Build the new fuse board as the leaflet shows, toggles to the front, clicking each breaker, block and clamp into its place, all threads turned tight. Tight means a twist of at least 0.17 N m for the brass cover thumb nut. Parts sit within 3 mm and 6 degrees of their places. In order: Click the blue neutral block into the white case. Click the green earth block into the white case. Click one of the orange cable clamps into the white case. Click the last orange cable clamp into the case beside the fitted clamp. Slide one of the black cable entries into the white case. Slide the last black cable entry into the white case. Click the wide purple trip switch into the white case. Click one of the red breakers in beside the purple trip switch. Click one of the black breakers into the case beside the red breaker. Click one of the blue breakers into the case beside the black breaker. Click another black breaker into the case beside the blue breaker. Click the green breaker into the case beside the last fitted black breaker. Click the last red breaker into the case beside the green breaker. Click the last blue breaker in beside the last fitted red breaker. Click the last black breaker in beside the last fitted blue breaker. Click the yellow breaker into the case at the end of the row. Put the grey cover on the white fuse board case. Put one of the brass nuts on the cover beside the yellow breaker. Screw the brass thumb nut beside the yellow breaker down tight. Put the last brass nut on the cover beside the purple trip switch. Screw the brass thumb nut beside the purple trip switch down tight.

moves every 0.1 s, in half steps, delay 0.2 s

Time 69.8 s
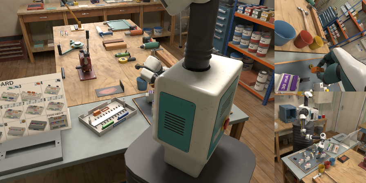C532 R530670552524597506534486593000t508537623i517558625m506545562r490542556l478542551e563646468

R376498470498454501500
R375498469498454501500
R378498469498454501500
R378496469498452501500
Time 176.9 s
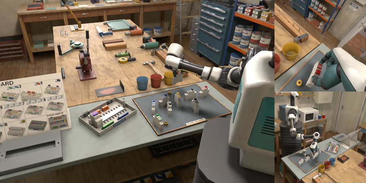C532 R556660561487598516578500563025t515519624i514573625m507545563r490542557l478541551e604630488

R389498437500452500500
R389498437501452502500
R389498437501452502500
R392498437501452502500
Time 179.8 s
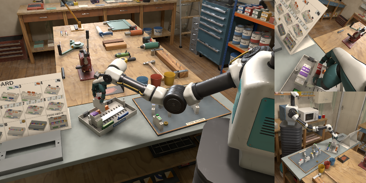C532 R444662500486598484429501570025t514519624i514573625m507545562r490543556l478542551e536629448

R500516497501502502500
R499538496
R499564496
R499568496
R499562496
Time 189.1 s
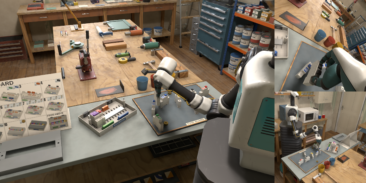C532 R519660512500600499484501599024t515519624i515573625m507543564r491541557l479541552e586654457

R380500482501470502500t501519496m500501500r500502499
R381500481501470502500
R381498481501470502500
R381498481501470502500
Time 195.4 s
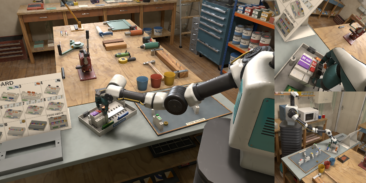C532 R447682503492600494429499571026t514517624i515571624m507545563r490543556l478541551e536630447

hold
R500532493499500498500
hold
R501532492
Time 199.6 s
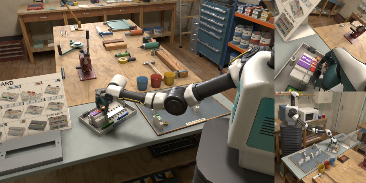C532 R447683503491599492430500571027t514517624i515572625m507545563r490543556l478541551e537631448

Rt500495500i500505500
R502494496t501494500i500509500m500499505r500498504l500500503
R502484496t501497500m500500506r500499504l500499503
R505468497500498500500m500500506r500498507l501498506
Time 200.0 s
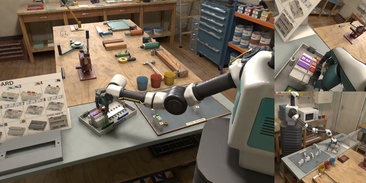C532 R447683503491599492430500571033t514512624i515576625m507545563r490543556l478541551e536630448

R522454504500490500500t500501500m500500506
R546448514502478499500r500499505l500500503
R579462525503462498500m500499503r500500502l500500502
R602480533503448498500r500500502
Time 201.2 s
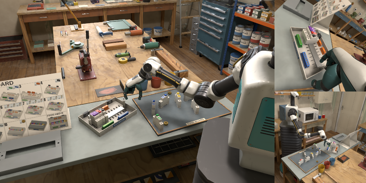C532 R492673518500600495400500500037t515511624i515582625m507544574r490540566l478539559e575641473

R620494538503440500500
R618494539503442500500
R613494538501444502500
R602494533501450502500
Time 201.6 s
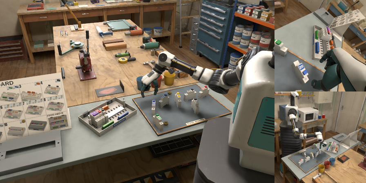C532 R515673526501600498408500460037t515511624i515582625m507544574r490540566l478539559e594632487

R579496525501462502500
R556496517501472502500
R529496509
hold
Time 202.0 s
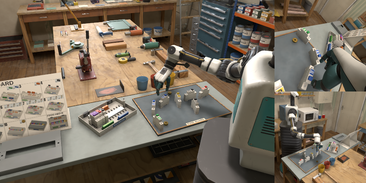C532 R533672532500600500425500434037t515511624i515582625m507544574r490540566l478539559e604622494

R502496499
hold
hold
R500508497
R499522498
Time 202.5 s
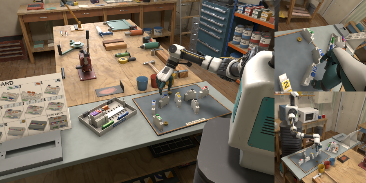C532 R535672533500600500427500431037t515511624i515582625m507544574r490540566l478539559e605620494

R498536497
R498540497
R499534496
R500524497502500499500
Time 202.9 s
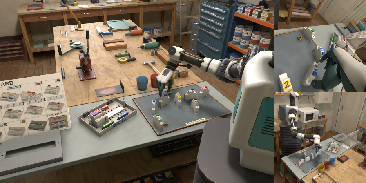C532 R535676533500600500427500431037t515511624i515582625m507544574r490540566l478539559e603622493

R502512499
R500502497
hold
hold
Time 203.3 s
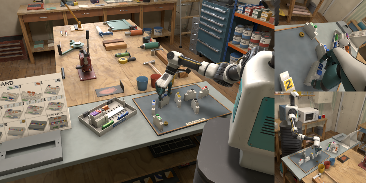C532 R535683533500600500427500431037t515511624i515582625m507544574r490540566l478539559e600625492

hold
Rt500505500i500495501
hold
Ri500495500
Rt500504500i500494500
Rt500504500i500494500
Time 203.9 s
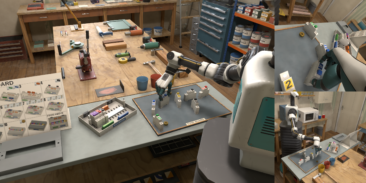C532 R535683533500600500427500431032t515514624i515578626m507544574r490540566l478539559e600625492

Rt500504500i500499500
Ri500496499
Rt501510499i501489498m500500498r500500498l501500498
Rt501516497i502482496m500500497r500500497
Rt501518496i502481495m500500497r500500497l501500497
R500486497t501520496i502480495m500500497r500500497
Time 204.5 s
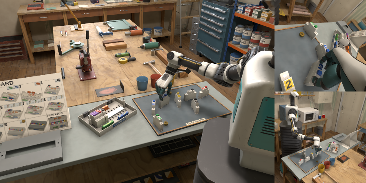C532 R535683533500600500427500431026t515518625i515574625m507544574r490540566l479539559e600625492

R500466497m500500497r500500497l500500498
R500436497m500500497r500500497l500500498
R500406497m500500497r500500497l500500498
R484400492500510500500
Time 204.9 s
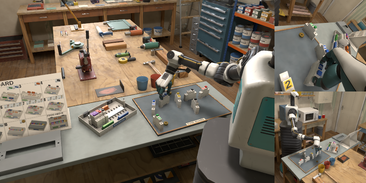C532 R535680533500600500427500431025t515518624i514572625m507544569r490540562l479540556e601624492

R452414480500526500500m500500497r500501497l500501498
R418444467500544500500
R393474460500556500500m500500497l500501498
R380492458498562501500
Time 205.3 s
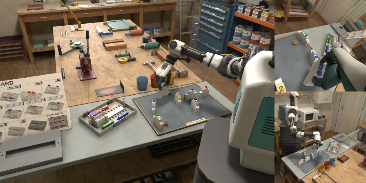C532 R531663532500600500422501437025t515518624i514572625m507544566r490540559l479540553e606617496

R377498457500564503500m500501498r499501499l500501499
R375498459501566502500
R377498457503566500500
R376500456502566499500r500502499
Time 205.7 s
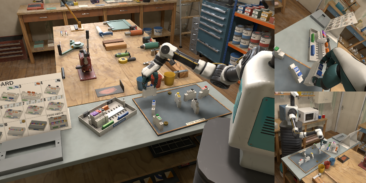C532 R509661525500600499404500472025t515518624i514572625m507544563r490541557l478541552e594629489

R378500456502566499500
R380500458503566500500
R381500457503564500500
R383500456502562499500
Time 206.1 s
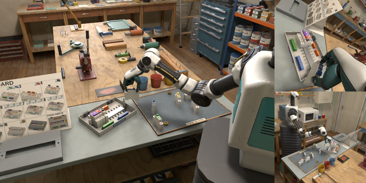C532 R484661517501600499401501517026t515518624i514572625m507545562r490543556l478542551e568640471

R390500458502560499500
R406498464503550500500
R430498471504536499500
R460498482504522499500
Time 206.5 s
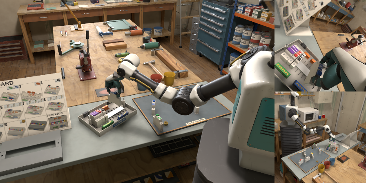C532 R461661510500600498418501557026t515518624i514572625m507545562r490543556l478542551e544635454

R483498490
hold
R500496497500500500500t500520496
hold
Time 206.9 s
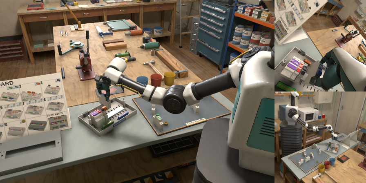C532 R451662506500600500429500571026t515518624i514572625m507545562r490543556l478542551e535629448

hold
R499516496
R498538497
R498562497
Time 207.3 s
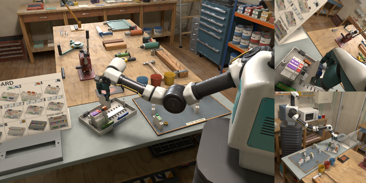C532 R451662506500600500429500571026t514518624i514572625m507545562r490543556l478542551e535629448

R498568497
R499564496
R501550494
R502534496
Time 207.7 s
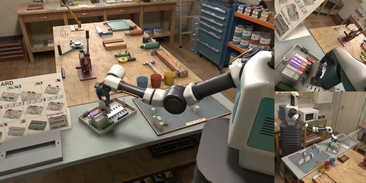C532 R450673506500600499429501571026t514518624i514572625m507545562r490543556l478542551e536630447

R502526496
R502522496
R502522496
R503526498
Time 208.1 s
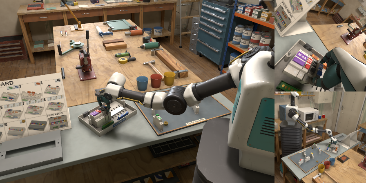C532 R450682506500600500429501571026t514518624i514572625m507545562r490543556l478542551e536630447

R503530498
R503528498
R505524497
Rt503520496
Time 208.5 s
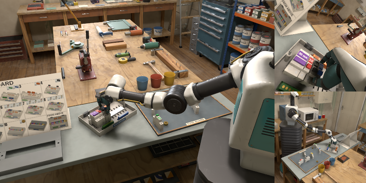C532 R449684506499600500429499571026t514518624i514572625m507545562r490543556l478542551e535629448

hold
R505522497499498498500
hold
hold
hold
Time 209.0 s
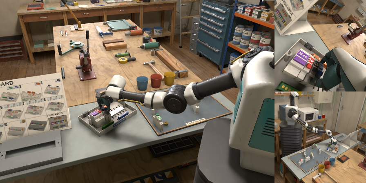C532 R449684506499600500429499570026t514517624i514571625m507545562r490543556l478542551e535629448

R504514495
R504504495
R502496496
R502490496
hold
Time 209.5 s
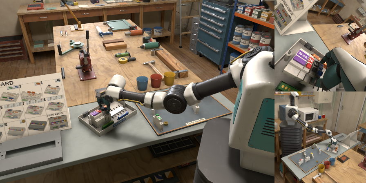C532 R449684506500600500429500570026t514517624i514571625m507545562r490543556l478542551e535629448

hold
hold
hold
Rt501515498i502485497
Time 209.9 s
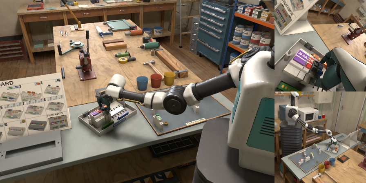C532 R449683506500600500429500570026t514518624i514572625m507545562r490543556l478542551e536630448

R502494496t500505499i501495499
R502496496t500499500i500501500
R502498496t500497500i500503500
Rt500495500i500504500
R500496497t501493500i501509500m500499505r500498504l501498502
R500488497t501496500i501507500m500498507r500499503l501497503
R502478499m500499508r500498507l500498505
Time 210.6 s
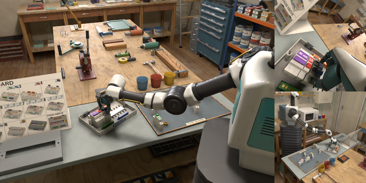C532 R450683506500600500429500570033t514513624i514577625m507545562r490543556l478542551e536630447

R503464498t500501500m499500506r500500504
R503458498m499500505r500500504l500500502
R502458496m500500503r500500502l501500502
R500466497r500500502
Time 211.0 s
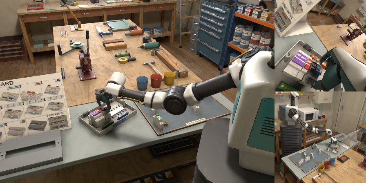C532 R450679506500600500429500570037t515511624i515582625m506543572r490541563l478539556e536630447

R500480497r500500502l501500502
hold
Rr500499501l500500501
Rl500500501
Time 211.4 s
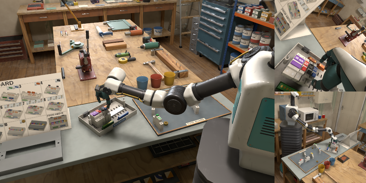C532 R449674506500600500429500570037t515511624i515582625m506543574r490541565l479539559e536630447

hold
B500500495
B500500481
B499500464
R503494498 B499500453
B499500452
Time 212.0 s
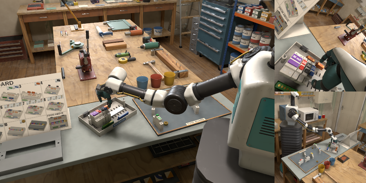C532 R452674509500600500430500572037t515511624i515582625m506543574r490540566l479539560e537630448

B499500462
B499500481
hold
hold
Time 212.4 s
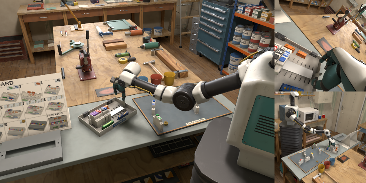C532 R472674525500600499440500580037t515511624i515582625m506543574r490540566l479539560e547630454

hold
hold
hold
R521496502500492500500
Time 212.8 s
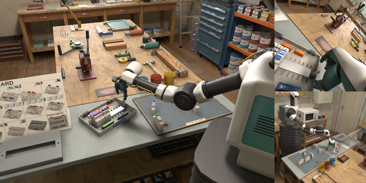C532 R472674525500600499441500581037t515511624i515582625m506543574r490540566l479539560e548630454

R543496506500484500500
R576496515500474500500
R600494520500464500500
R615494524500458500500
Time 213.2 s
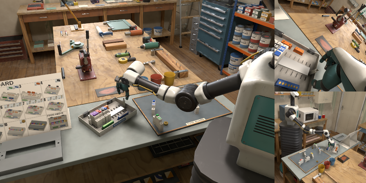C532 R476674526500600500437500578037t515511624i515582625m506543574r490540566l479539560e551633454

R621494525500454500500
R623494525500454500500
R623494525500452500500
R625494524497452500500
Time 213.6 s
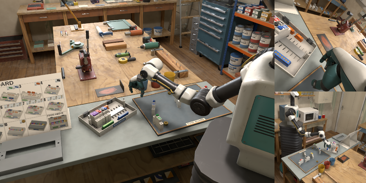C532 R497674531500600500419500559037t515511624i515582625m506543574r490540566l479539560e571643462

R626492526497452500500
R626492526498454501500
R625492527498454501500
R625494527498454501500
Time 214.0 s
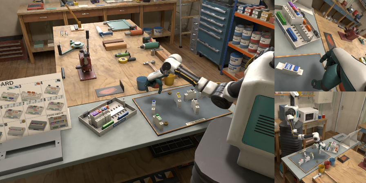C532 R522673536500600500405500530037t515511624i515582625m506543574r490540566l479539560e599641474

R623494528500454500500
R625494527500454500500
R625492527497456500500
R619492526497458500500
